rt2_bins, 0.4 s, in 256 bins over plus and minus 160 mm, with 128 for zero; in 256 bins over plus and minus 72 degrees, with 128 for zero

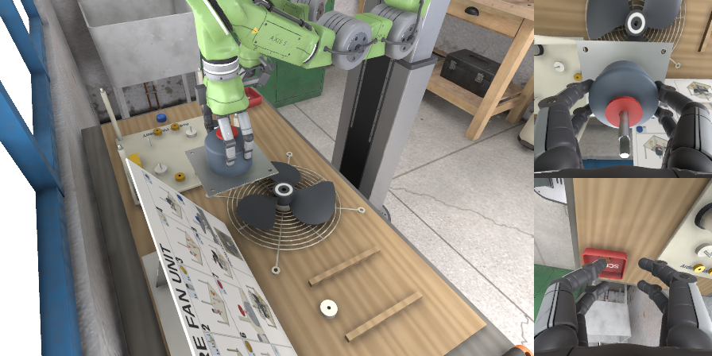R 395 -85 132, 8 -31 -95, 96 28 -1, 43, tips 18 -30 146, 18 29 146, -18 29 146, -18 -29 146. L 596 274 220, 0 0 -100, 1 100 0, 78, tips 19 48 147, 18 -46 147, -18 -46 147, -18 49 147. Base. Camera 778 773 630, -34 -63 -69, -88 47 1

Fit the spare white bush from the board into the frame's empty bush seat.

0 128 128 128 128 128 128 169 128 128 128 128 128 128 128 128 128 128 128 128 128 127 128 128 128 128 128 128 128 128 128 128 128 128 128 128 128 128 128 129 136 131
